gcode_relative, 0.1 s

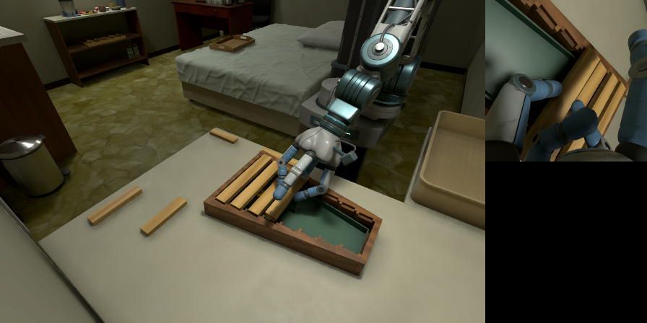R 570 115 71, 57 -17 -80, 2 -98 22, 23, tips 0 -21 157, 107 0 151, 0 22 159, 23 0 98. Base. Camera 973 308 507, -59 -51 -63, -64 76 -1

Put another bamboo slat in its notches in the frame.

G91 G1 X1.1 Y-0.4 Z-0.9 A0.0 B0.0 C0.0 S8.8
